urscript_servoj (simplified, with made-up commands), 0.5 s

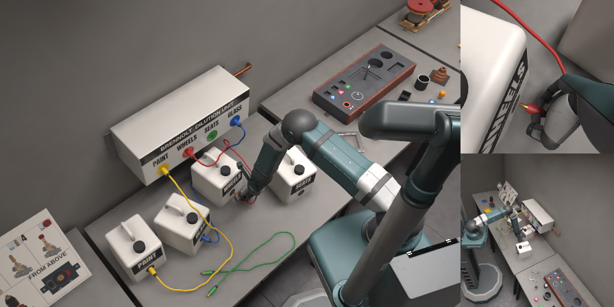R joints -28 72 96 -2 106, 510 269 38, 4 68 -73, 30 -71 -64, 2, tips 16 35 106, 18 59 108, 7 45 63. Torso joints 805. Base. Camera -317 564 1469, 58 -18 -79, -30 -95 0
servoj([-0.4850, 1.2519, 1.6839, -0.0419, 1.8433])
rq_move(249)
set_thumb([0.016, 0.035, 0.106])
set_index([0.018, 0.059, 0.108])
set_middle([0.007, 0.045, 0.063])
set_torso([0.805])
set_base([0.000, 0.000, 0.0000])

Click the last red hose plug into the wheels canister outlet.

servoj([-0.4863, 1.2568, 1.6670, -0.0310, 1.8171])
rq_move(255)
set_thumb([0.020, 0.056, 0.092])
set_index([0.023, 0.038, 0.093])
set_base([0.000, 0.000, -0.0001])
